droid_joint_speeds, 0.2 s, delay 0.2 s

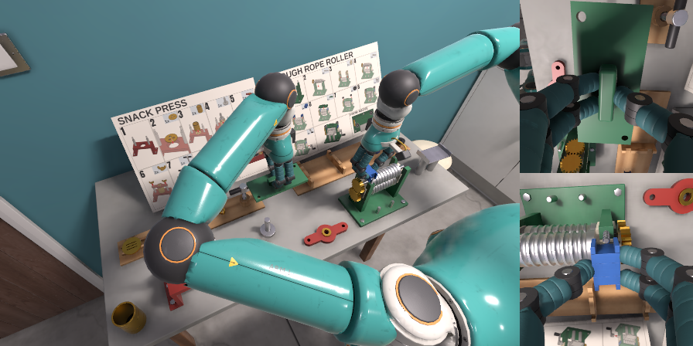R joints 141 45 -84 109 116 -84 2, 389 14 170, 0 0 -100, 0 100 0, 18, tips 0 -18 145, 12 17 146, -12 17 146. L joints 124 87 -69 114 -67 99 58, 446 249 205, 2 -2 -100, 100 0 2, 8, tips 0 13 145, 12 -12 146, -12 -12 146. Torso joints 371. Base. Camera 54 446 726, 61 -24 -75, -41 -91 -5

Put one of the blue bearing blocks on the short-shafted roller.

[-0.02, 0.02, -0.01, 0.06, -0.06, 0.06, 0.07, 0.97, 0.000, 0.000, 0.000, 0.000, 0.000, 0.000, 0.000, 0.000, 0.000, 0.00, 0.00, 0.00, 0.00, 0.00, 0.00, 0.00, 1.00, 0.000, 0.000, 0.000, 0.000, 0.000, 0.000, 0.000, 0.000, 0.000, 0.000, 0.000, 0.000, 0.00]
